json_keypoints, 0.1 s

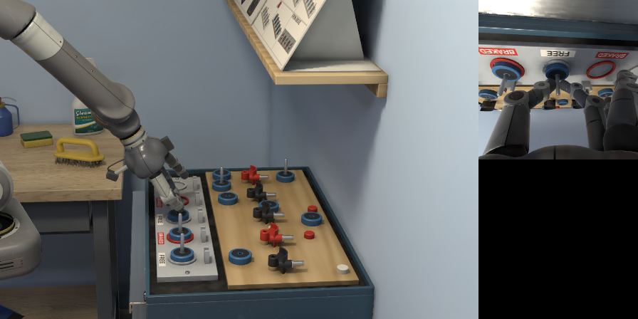R 492 -31 62, 49 -11 -86, 33 94 7, 4, tips 0 -16 176, 30 112 168, 0 11 178, -30 108 170. Base. Camera -168 -1582 799, 44 83 -35, 89 -46 2
{"arm": {"points": [432.5, -18.6, 165.3, 487.9, -42.6, 60.9, 495.6, -20.3, 62.5], "thumb": [0.0, -15.6, 175.6], "index": [30.3, 111.5, 167.9], "middle": [0.0, 11.4, 177.8], "ring": [-30.3, 107.7, 169.6]}, "base": [0.0, 0.0, 0.000]}

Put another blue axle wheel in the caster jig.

{"arm": {"points": [432.5, -18.5, 165.7, 487.8, -42.9, 61.3, 495.8, -19.9, 63.0], "thumb": [0.0, -17.1, 175.6], "index": [30.3, 114.1, 165.4], "middle": [0.0, 12.4, 177.3], "ring": [-30.3, 113.9, 164.9]}, "base": [0.2, 0.0, 0.000]}
